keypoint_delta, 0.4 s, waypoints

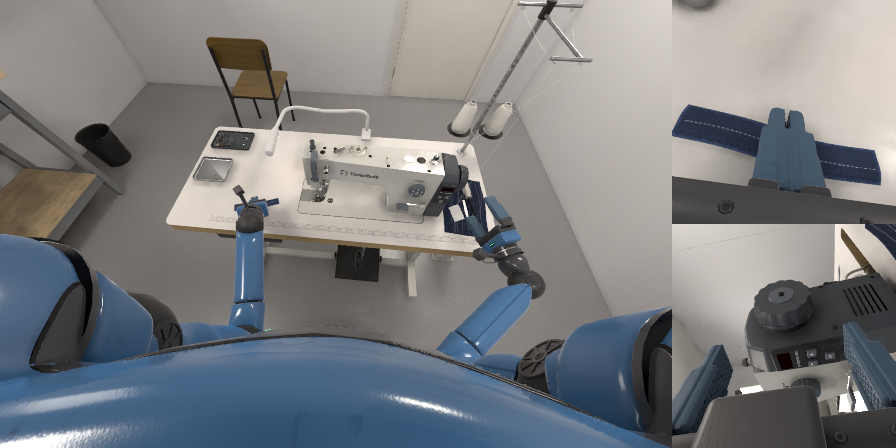R 429 586 385, -21 0 98, -1 100 0, 94. L -303 723 520, -24 55 80, 96 0 28, 2. Camera 744, 0 86 50, 100 0 0

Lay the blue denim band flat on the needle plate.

R500500500 L516489466502500499511500502
